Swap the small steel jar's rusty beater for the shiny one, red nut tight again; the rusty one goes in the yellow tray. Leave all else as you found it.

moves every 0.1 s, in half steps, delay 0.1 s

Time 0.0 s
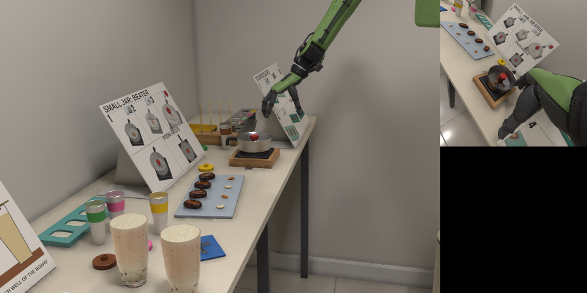C516 R553591650500600500401500489096t515488623i521606624m504606625r487607622e621485663

hold
Rm500498500
Ri498500500m500481499r500489501
Ri496500500m500456485r500458494
Ri495500500m502446462r502437467
Rm502460457r503451448
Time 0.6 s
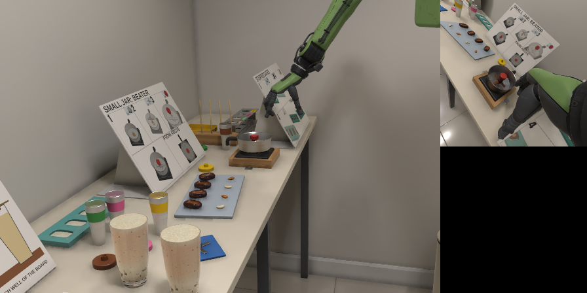C516 R553591650500600500401500489085t515488623i518605624m504571616r487575620e621485663

Ri498500500m502484470r502480458
Rr501497480
Rm500499494r500499493
Rt500501500i500499500m500500496r500500495
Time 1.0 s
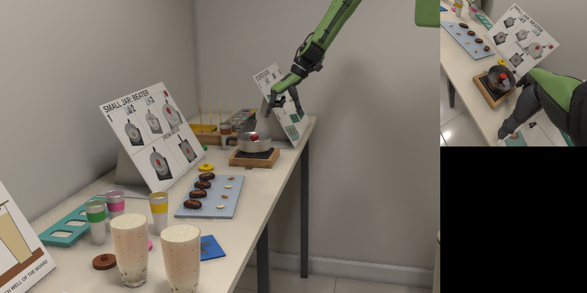C516 R553591650500600500401500489072t515488623i515605624m506544578r490540570e621485663

R503502491500502500500t500509501i500491501m500500497
R510504478501506498500t500514501i500488501
R517504463503512499500t500515501i500485501
R522502455503514499500t500513500i500486500
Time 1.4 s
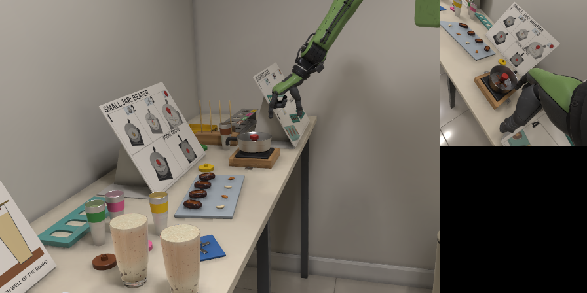C516 R554591647501600500400501492055t515499624i515594625m506544575r490540566e621486663

R530500445503518499500t500513500i500487500
R537496436501522498500t500513500i500488500
R546492429500526500500t500507500i500493500m500500499
R553486427498528499500t501525495i502475495m500500497r500500498
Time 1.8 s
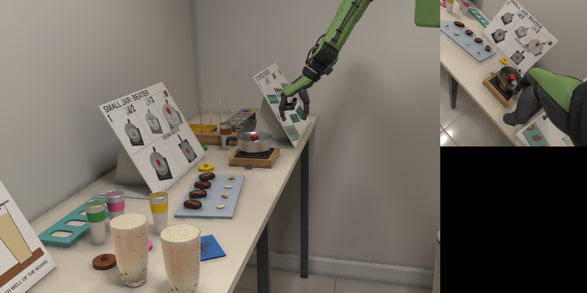C516 R561591635501600501400501506031t515515624i515577625m506544575r490540566e626489663

R554480428496526499500t500502500i500497500m500499500r501500500
R553478432496524499500t500500501i500499500m500500501r500500501
R551478439497522497500t499492502i498510502r500500501
R545480450495518496500i499505501
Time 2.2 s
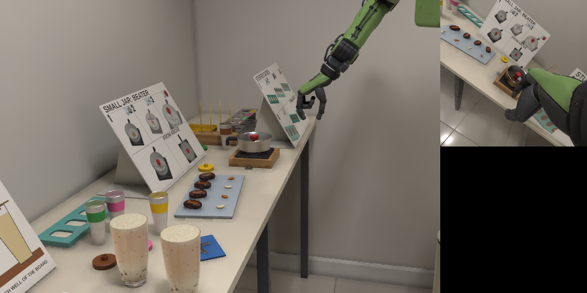C516 R572587619502600499403502526020t515522624i516570625m506543574r490540566e638499661

R535484461495514496500
R527488469494510498500i500501500
R517492481496506499500
R509496492
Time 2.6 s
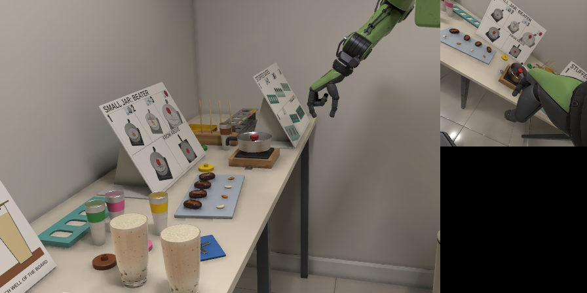C516 R579584611504600495406505534024t515520625i515574625m506544574r490540566e648506657

hold
R500500500500500500500
hold
hold
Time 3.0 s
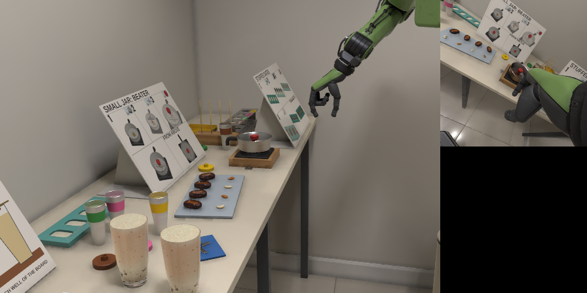C516 R580583611504600495407506535024t515520625i515574625m506544574r490540566e649507656

B500500503
B500500511
R500500500 B500500522
B500500533
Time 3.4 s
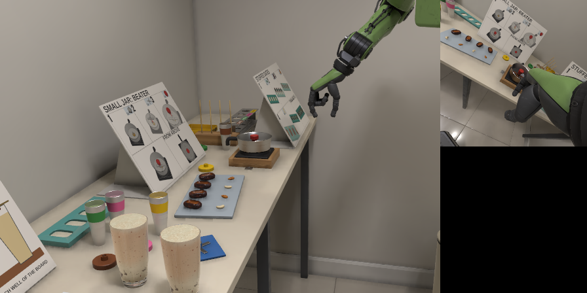C516 R579583610504600495406506533024t515520625i515574625m506544574r490540566e647507656

B500500543
B500500552
B500500561
B500500568
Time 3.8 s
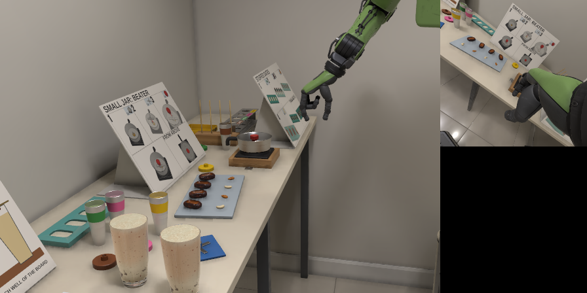C516 R570583599505600495402506520024t515520625i515574625m506544574r490540566e633507655

R499500497 B500500573
B500500577
B500500580
B500500581
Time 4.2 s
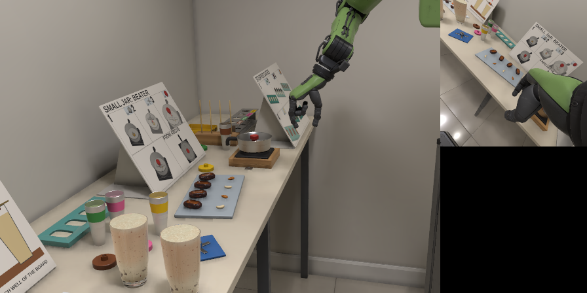C516 R558583579506600497400505498024t515520625i515574625m506544574r490540566e610507648

B500500580
B500500579
B500500576
B500500571
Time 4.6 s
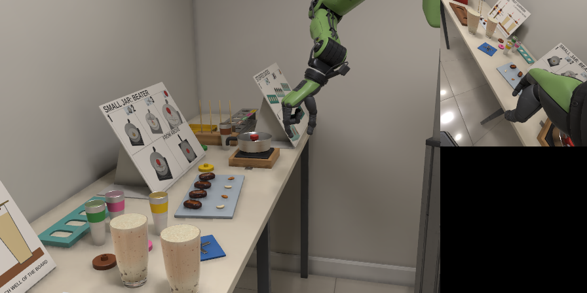C516 R551583556506600498403506475024t515520625i515574625m506544574r490540566e585507634

B500500564
B500500556
B500500548
B500500538
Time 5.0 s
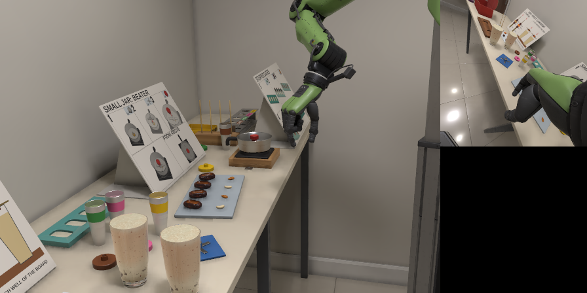C516 R550583537506600499409506458024t515520625i515574625m506544574r490540566e568507619

B500500528
B500500517
R501500503
hold
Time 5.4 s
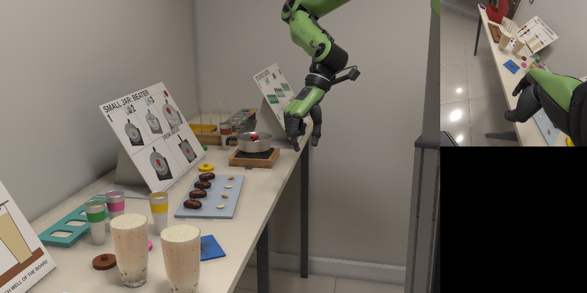C516 R550583529506600500413506451024t515520625i515574625m506544574r490540566e561507611

hold
hold
hold
B500500501
B500500505
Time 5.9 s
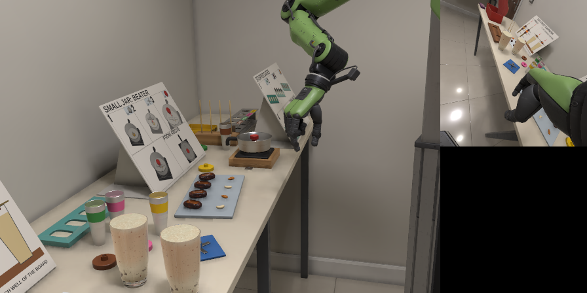C516 R551584530507600500413506451024t515520625i515574625m506544574r490540566e561507611

B500500512
B500500520
R501500498 B500500529
B500500536
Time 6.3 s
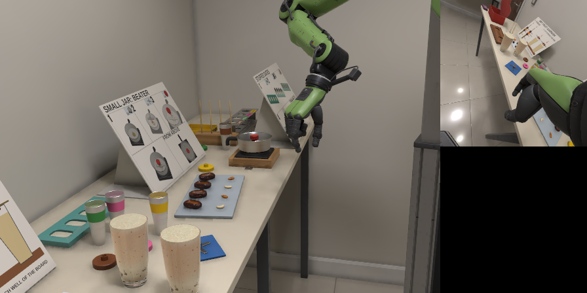C516 R551583527507600500414506449024t515520625i515574625m506544574r490540566e559507608

B500500543
B500500550
B500500557
B500500563
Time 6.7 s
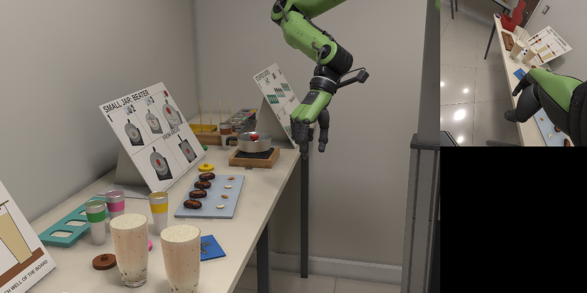C516 R553584514507600501421506439024t515520625i515574625m506544574r490540566e551507596

R501500498 B500500567
B500500572
B500500576
B500500580
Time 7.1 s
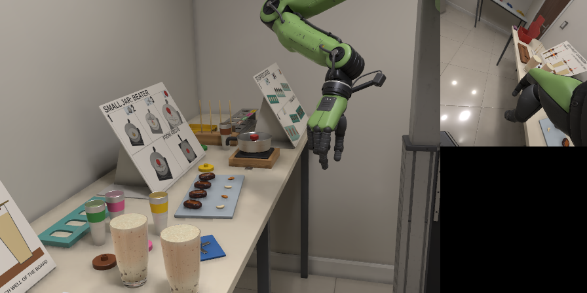C516 R560584495506600502435506424024t515520625i515574625m506544574r490540566e542508575

B500500582
B500500584
B500500585
B500500586
